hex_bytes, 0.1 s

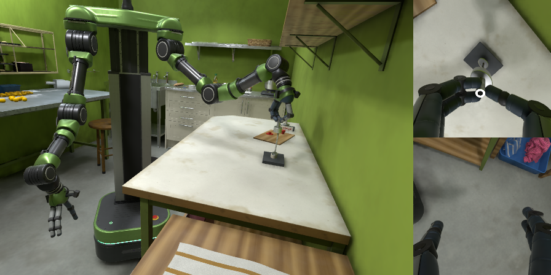R -525 651 785, 27 94 -22, 6 -24 -97, 126, tips 0 -75 146, 12 74 147, -12 74 147. L 320 209 945, 0 100 5, 38 5 -92, 3, tips 0 12 130, 12 -9 131, -12 -8 131. Base. Camera 1236, 2 30 95, 100 -7 0

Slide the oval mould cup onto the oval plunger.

800800800800800800000800800800800800800800800800804800847800800800FFF800800800800800800800800800800800800
